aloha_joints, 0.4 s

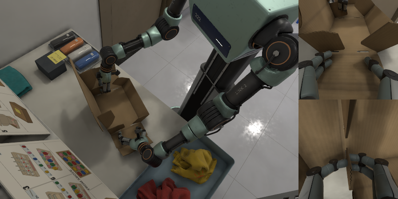R joints 2 3 77 13 -65 -95, 470 -230 38, 25 14 -96, -3 99 14, 0, tips 0 -9 128, 12 7 131, -12 7 130. L joints 16 0 36 63 -67 -37, 431 50 21, 5 -82 -57, -100 0 -9, 80, tips 0 49 145, 12 -48 146, -12 -48 146. Torso joints 921. Base. Camera 651 416 1080, -33 -40 -86, -88 45 12
[0.286, 0.007, 0.627, 1.099, -1.172, -0.649, 0.63, 0.000, 0.049, 0.145, 0.012, -0.048, 0.146, -0.012, -0.048, 0.146, 0.032, 0.060, 1.345, 0.221, -1.133, -1.651, 0.00, 0.000, -0.009, 0.128, 0.012, 0.007, 0.131, -0.012, 0.007, 0.130, 0.921, 0.000, 0.000, 0.000]

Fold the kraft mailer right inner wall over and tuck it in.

[0.305, 0.003, 0.568, 1.099, -1.137, -0.686, 0.62, 0.000, 0.045, 0.146, 0.012, -0.048, 0.146, -0.012, -0.052, 0.147, 0.021, 0.063, 1.310, 0.244, -1.103, -1.673, 0.00, 0.000, 0.002, 0.121, 0.012, -0.005, 0.122, -0.012, -0.001, 0.126, 0.919, 0.000, 0.000, -0.001]
